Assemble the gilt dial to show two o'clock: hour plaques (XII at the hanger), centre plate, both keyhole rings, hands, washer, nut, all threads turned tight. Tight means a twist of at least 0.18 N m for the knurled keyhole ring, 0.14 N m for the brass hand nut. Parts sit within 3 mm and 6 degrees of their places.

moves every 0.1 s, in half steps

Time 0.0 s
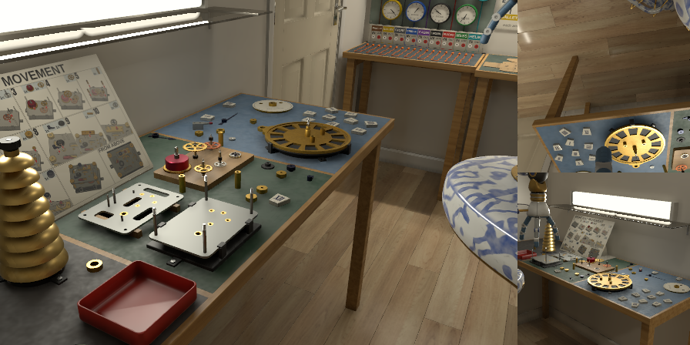C524 R644538516500600500407500464142t500418647i571541647m429541647e638460436

hold
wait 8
R500500500500502500500
R500496503500516500500t500506500i495497500m505497500
R502494506500532500500t500512500i490494500m510494500
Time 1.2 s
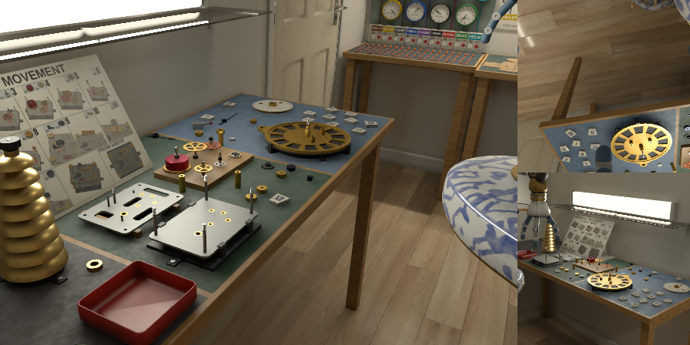C524 R643538516500600500404500472139t500422647i567539647m433539647e637460437

R503494510500550500500t500511500i490494500m510494500
R503494515500568500500t500509499i491495499m509495499
R504496516500578500500t500506500i491495500m509495500
R504498516500586500500t500505500i490495500m510495500
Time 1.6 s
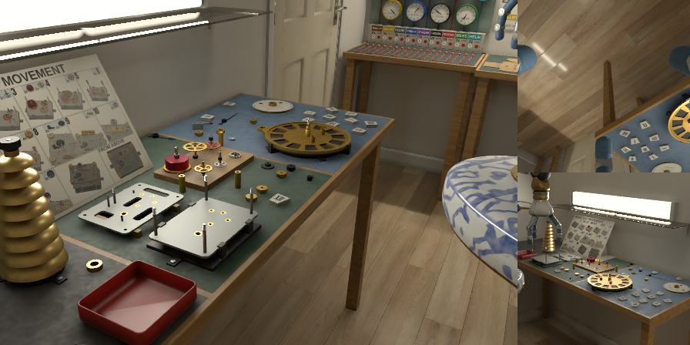C524 R644537520500600499403500525112t500434647i555532647m445532647e637460440

R504498516500590500500t500506500i490494500m510494500
R503498518500590500500t500507500i490494500m510494500
R504500516502588499500t500508500i490494500m510494500
R504502516502588499500t500508500i490494498m510494498
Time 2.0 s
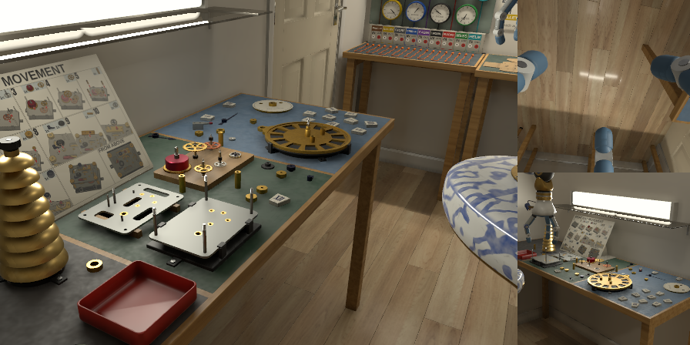C524 R645537523500600499435501576090t500442647i544525647m456525647e636460443

R506500518501590502500t500508500i490494494m510494494
R506502518501592502500t500508500i490494490m510494490
R504506516500588500500t500508500i489494488m511494488
R503506518500588500500t500511494i496498494m504498494
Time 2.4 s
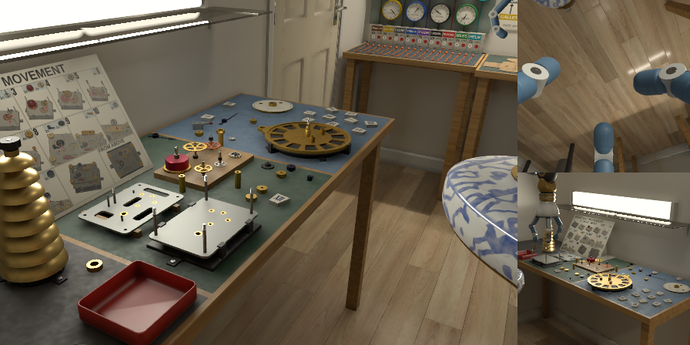C524 R646537527500600499507501600058t500454646i528516635m472516635e636460448

R503510518500588500500t500512490i497498496m503498496
R504512516502590499500t500512488i498499498m502499498
R504516516503586500500t500511494
R503522515501582502500t500508500i490494495m510494495
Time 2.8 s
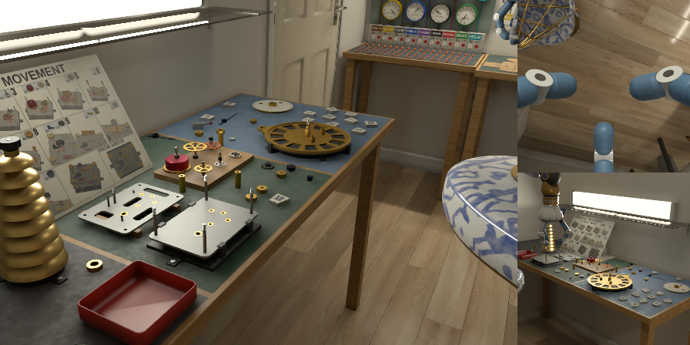C524 R647541531500600500567500574044t500470635i526515632m474515632e636460452

R504528512500570500500t500497501i499499500m501499500
R503534510500556500500t500499497
R500534507500536500500t500500497i503502502m497502502
R501530504502518499500t500505498i494497497m506497497
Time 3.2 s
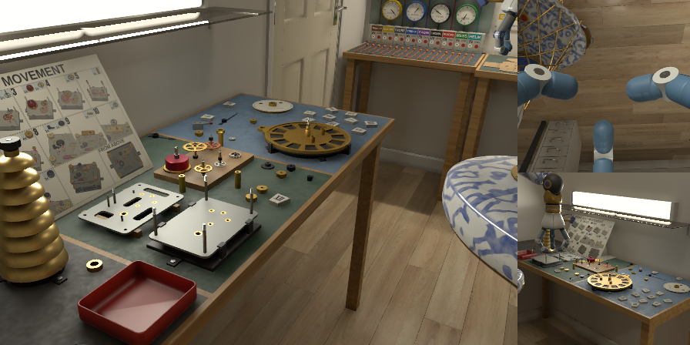C524 R648548533500600499590500544041t500470633i524514632m476514632e636461456

R501518502t500499500i501501500m499501500
Rt500500499
R500500500501500502500
hold
